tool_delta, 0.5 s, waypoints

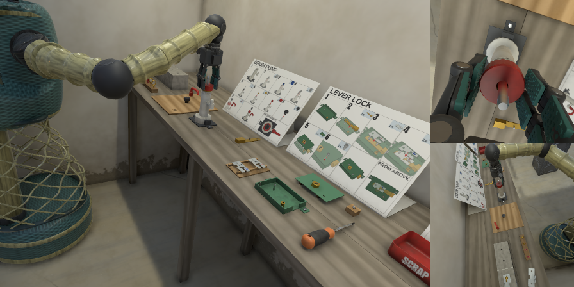R 11 321 1173, 0 100 0, 86 0 50, 49. Camera 1348, 6 45 89, 99 -13 0

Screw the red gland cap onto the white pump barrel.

R502500500500500492492
